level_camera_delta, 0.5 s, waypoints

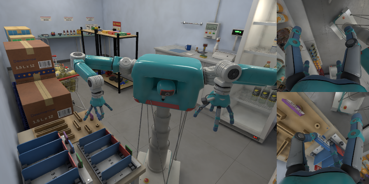R -219 555 793, 0 100 0, 64 0 -77, 45, tips 0 -27 122, 86 0 117, 0 31 122, -88 0 116. L 334 394 560, 0 100 0, -96 0 29, 126, tips 0 73 123, 73 0 123, 0 -73 123, -73 0 123. Base. Camera 1485, 1 45 89, 100 -3 0

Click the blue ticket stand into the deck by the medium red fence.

R578493418500500500485t500533479i498500500m500453466r509500505 L500500499 B500500500
